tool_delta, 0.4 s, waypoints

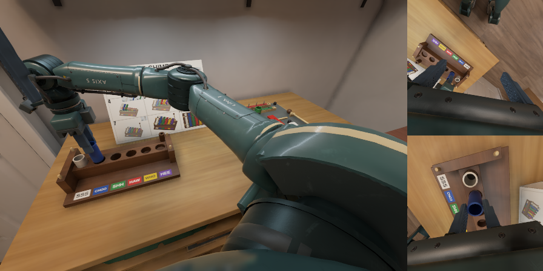R -336 314 352, 0 100 0, -32 0 95, 30. L -240 72 130, 0 100 0, -67 0 -75, 110. Base. Head -48 38. Camera 442, 0 62 78, 100 0 0

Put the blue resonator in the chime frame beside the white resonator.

R498501521499500499494 L500500500 B500500500 E501500
